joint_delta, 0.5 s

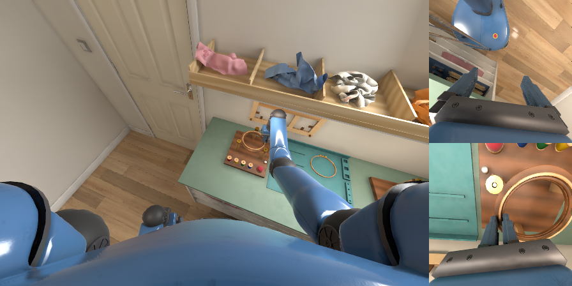R joints 12 36 56 0 -92 -5, 627 -335 962, 0 0 -100, 12 99 0, 14. L joints -3 -46 136 0 -90 3, 161 212 946, 0 0 -100, 0 100 0, 94. Torso joints 822. Base. Camera 100 0 1735, 55 0 -84, 0 -100 0

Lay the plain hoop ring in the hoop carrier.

R526484580503436564506 L497499501500500503500 B500500500
